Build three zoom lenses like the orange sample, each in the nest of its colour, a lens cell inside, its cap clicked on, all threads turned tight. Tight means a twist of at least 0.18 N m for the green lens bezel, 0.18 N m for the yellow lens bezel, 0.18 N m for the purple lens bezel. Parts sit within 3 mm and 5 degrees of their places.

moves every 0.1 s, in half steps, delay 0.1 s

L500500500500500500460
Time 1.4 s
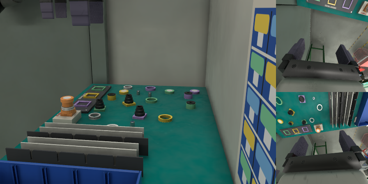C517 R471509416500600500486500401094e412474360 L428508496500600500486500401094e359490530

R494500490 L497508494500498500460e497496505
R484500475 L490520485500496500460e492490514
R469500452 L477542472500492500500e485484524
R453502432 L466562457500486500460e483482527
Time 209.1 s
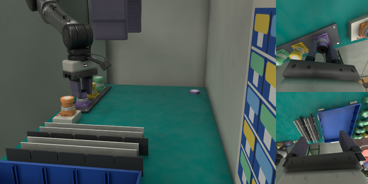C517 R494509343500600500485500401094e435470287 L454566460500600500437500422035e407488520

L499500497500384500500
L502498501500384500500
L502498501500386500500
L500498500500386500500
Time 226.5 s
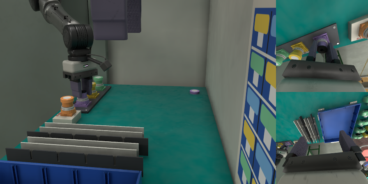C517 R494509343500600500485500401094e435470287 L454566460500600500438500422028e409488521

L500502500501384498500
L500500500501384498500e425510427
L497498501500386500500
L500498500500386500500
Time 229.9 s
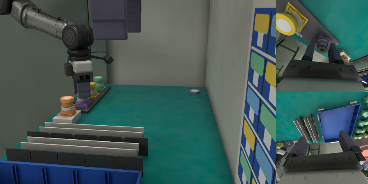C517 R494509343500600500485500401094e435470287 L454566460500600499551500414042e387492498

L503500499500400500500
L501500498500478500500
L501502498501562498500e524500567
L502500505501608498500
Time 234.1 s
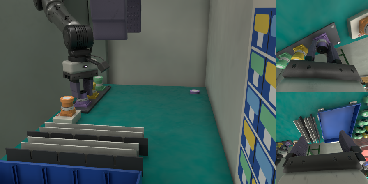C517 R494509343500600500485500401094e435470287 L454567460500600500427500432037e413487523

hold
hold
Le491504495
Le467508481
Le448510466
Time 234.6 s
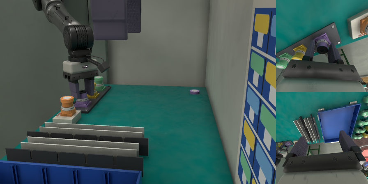C517 R494509343500600500485500401094e435470287 L454567460500600500426500432040e413488523

Le443510459
Le443510454
Le452510459
hold
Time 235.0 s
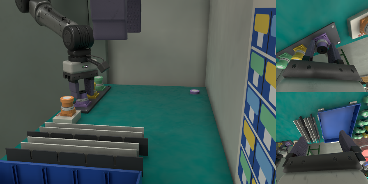C517 R494509343500600500485500401094e435470287 L454567460500600499426499432040e402490515

hold
L502500501
hold
hold
L500482500
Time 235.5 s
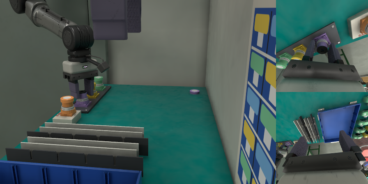C517 R494509343500600500485500401094e435470287 L454567460500600500426500432040e398490512

L502460501501498498509
L509434505501494498500
L522418509500490500500
L545416517500486500500
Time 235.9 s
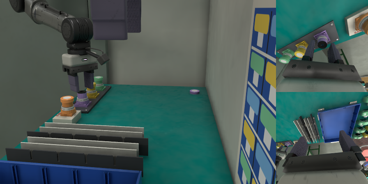C517 R494509343500600500485500401094e435470287 L454559460501600500428500431045e397489514

L567424524502484501500
L585442531502484501500
L596460537500484500500
L601478539500482500500
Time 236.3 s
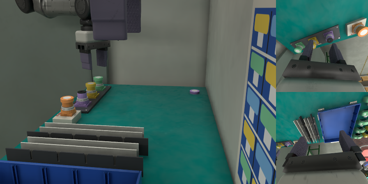C517 R494509343500600500485500401094e435470287 L467544465500600501435501424049e404490517

L603488540500482500500
L604496539500482500500
L603500540500482500500
L603506540500480500500
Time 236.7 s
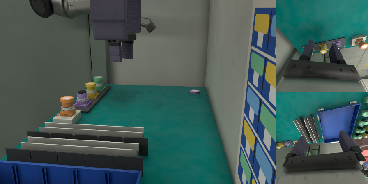C517 R494509343500600500485500401094e435470287 L488540473500600500446500416049e418493516

L603510540501480498500
L602514538501482498500e572508474
L601518539500482500500
L599524539500480500500
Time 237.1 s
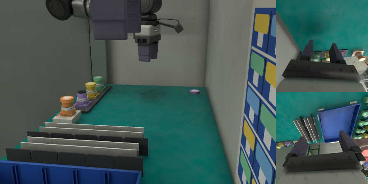C517 R494509343500600500485500401094e435470287 L510542482500600500458500409049e434495512

L599528539501482498500
L596536537501482498500
L594546536501482498500
L586558534501484498500
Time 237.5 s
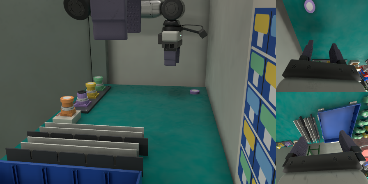C517 R494509343500600500485500401094e435470287 L528547489500600500469500405049e451494506

L576570528501486498500
L554576522501486498500
L536576514501488498500
L516560508501492498500
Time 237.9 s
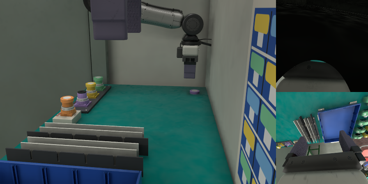C517 R494509343500600500485500401094e435470287 L546562496500600500482500402049e469490498

L505540503
L500520500503498499500
L500508500
L500502500500500500500
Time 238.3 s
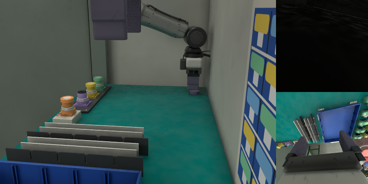C517 R494509343500600500485500401094e435470287 L548571497500600500486500401049e476487493

hold
hold
L502510501
L502518501
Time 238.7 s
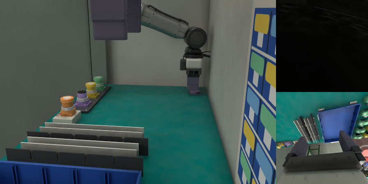C517 R494509343500600500485500401094e435470287 L548571497500600500486500401049e476487493

L503520499
L500516500500500500476
L500510500
hold
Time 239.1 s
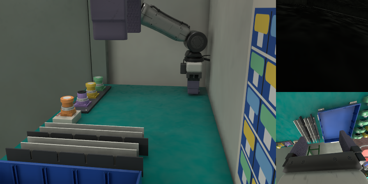C517 R494509343500600500485500401094e435470287 L549575497500600500486500401049e480485491

hold
hold
hold
hold
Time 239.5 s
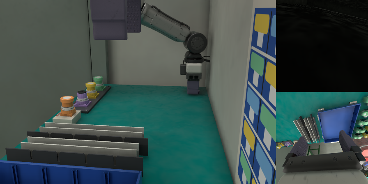C517 R494509343500600500485500401094e435470287 L549576497500600500486500401035e481484490

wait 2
L493488496
L480474492
L450474483
L424478474
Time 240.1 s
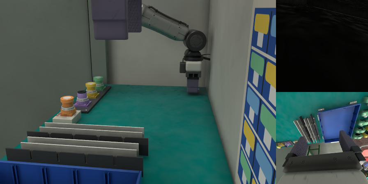C517 R494509343500600500485500401094e435470287 L547573496500600500486500401035e475487493

L405482466
L397486464
L397488464
L396488461
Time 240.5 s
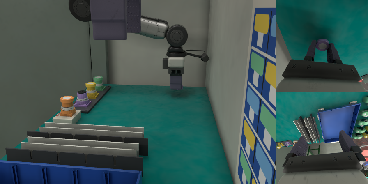C517 R494509343500600500485500401094e435470287 L530569489501600500486500401035e452496499

L394486460
L396488461
L396488461
L396488461
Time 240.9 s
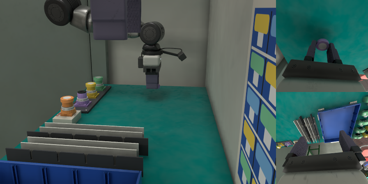C517 R494509343500600500485500401094e435470287 L508566482501600500486500401035e431499502

L394486460
L396488461
L396488461
L398488462
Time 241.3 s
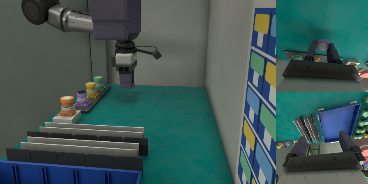C517 R494509343500600500485500401094e435470287 L487563473501600500486500401035e412498502

L396486461
L399488461
L408490465
L421496470
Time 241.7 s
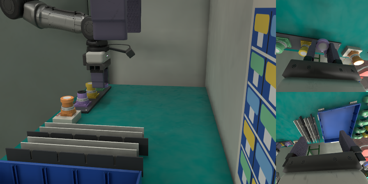C517 R494509343500600500485500401094e435470287 L465560465500600500486500401035e394494501

L443504479
L464512486
L485510494
hold
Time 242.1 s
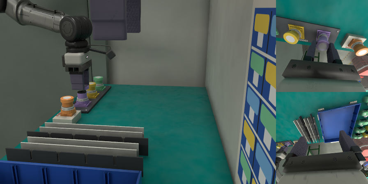C517 R494509343500600500485500401094e435470287 L452561461500600500486500401035e384490499

L500502500
hold
hold
hold
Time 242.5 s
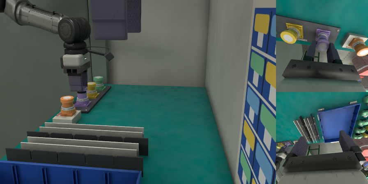C517 R494509343500600500485500401094e435470287 L452561460500600500486500401035e384490499

hold
L500504500
L500510500
L500512500
L500510500
L500510500
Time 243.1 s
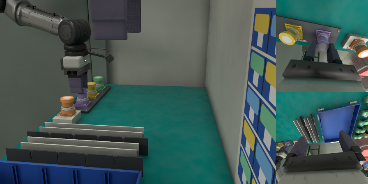C517 R494509343500600500485500401094e435470287 L452563460500600500486500401035e384490499

L500512500
L500512500
hold
L500506500
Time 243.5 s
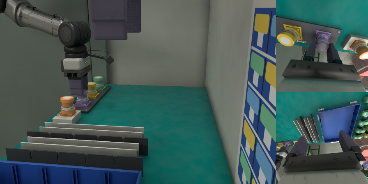C517 R494509343500600500485500401094e435470287 L452564460501600500486500401035e385490498

L500502500499500502511
hold
hold
hold
hold
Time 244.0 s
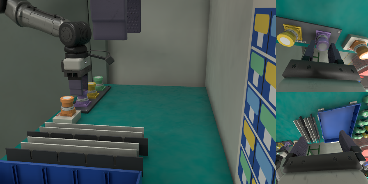C517 R494509343500600500485500401094e435470287 L452564460500600500486500401045e385490498

hold
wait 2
L500486500500500500534
L500470500
L503448499
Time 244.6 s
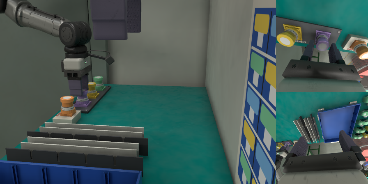C517 R494509343500600500485500401094e435470287 L452563460500600500485500401046e385490499

L513432498
L536430496
L558440492
L568460491
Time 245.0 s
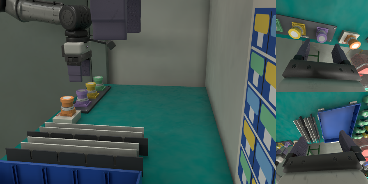C517 R494509343500600500485500401094e435470287 L455551460500600500486500401071e385490500

L562478490
L544492494
L530496495
L515498497
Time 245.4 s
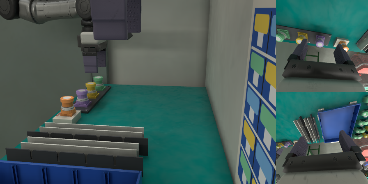C517 R494509343500600500485500401094e435470287 L466545458500600500486500401080e395495497

hold
hold
hold
hold
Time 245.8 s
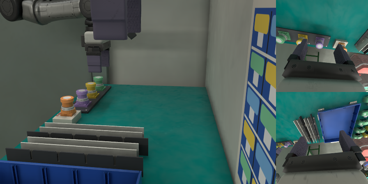C517 R494509343500600500485500401094e435470287 L469545458500600500486500401080e397496496

hold
hold
hold
hold
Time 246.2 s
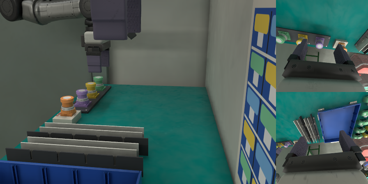C517 R494509343500600500485500401094e435470287 L469545458500600500486500401080e397496496

hold
hold
hold
hold
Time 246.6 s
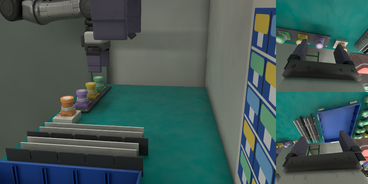C517 R494509343500600500485500401094e435470287 L469545458500600500486500401080e397496496

done
